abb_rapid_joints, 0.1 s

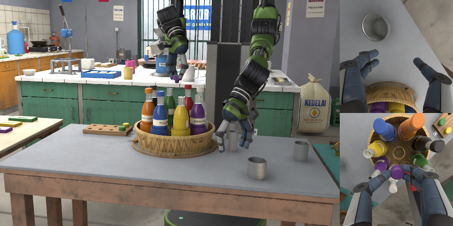R joints -24 -2 113 25 -79 142, 437 -12 1041, 0 -1 -100, -43 -90 1, 19, tips 0 -19 144, 12 18 146, -12 18 146. L joints 13 17 58 34 -47 123, 597 290 858, 0 0 -100, 89 -45 0, 76, tips 0 47 146, 12 -46 147, -12 -46 147. Torso joints 816. Base. Camera 1627 663 1210, -84 -50 -23, -51 86 1
T_ROB_R: MoveAbsJ [-24.4,-2.4,113.0,24.5,-79.1,141.9], vmax, fine, tool0;
T_ROB_R: g_MoveTo 19.3;
T_ROB_R: Set_thumb [0.0,-18.5,144.2];
T_ROB_R: Set_index [11.5,17.8,146.4];
T_ROB_R: Set_middle [-11.5,18.1,146.1];
T_ROB_L: MoveAbsJ [12.5,16.6,58.0,33.8,-46.8,123.4], vmax, fine, tool0;
T_ROB_L: g_MoveTo 75.6;
T_ROB_L: Set_thumb [0.0,46.7,145.5];
T_ROB_L: Set_index [11.5,-46.0,146.7];
T_ROB_L: Set_middle [-11.5,-45.9,146.8];
Set_torso [815.8];
Set_base [0.0,0.0,0.0];

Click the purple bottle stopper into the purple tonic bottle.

T_ROB_R: MoveAbsJ [-32.3,2.1,106.4,24.4,-76.6,142.4], vmax, fine, tool0;
T_ROB_R: g_MoveTo 4.6;
T_ROB_R: Set_thumb [0.0,9.5,130.2];
T_ROB_R: Set_index [11.5,-7.3,135.4];
T_ROB_R: Set_middle [-11.5,-4.6,136.4];
T_ROB_L: MoveAbsJ [12.6,16.6,58.0,33.9,-46.8,123.4], vmax, fine, tool0;
T_ROB_L: g_MoveTo 75.7;
T_ROB_L: Set_thumb [0.0,47.0,145.5];
T_ROB_L: Set_index [11.5,-45.8,145.9];
T_ROB_L: Set_middle [-11.5,-46.6,146.8];
Set_base [0.0,-0.2,0.0];
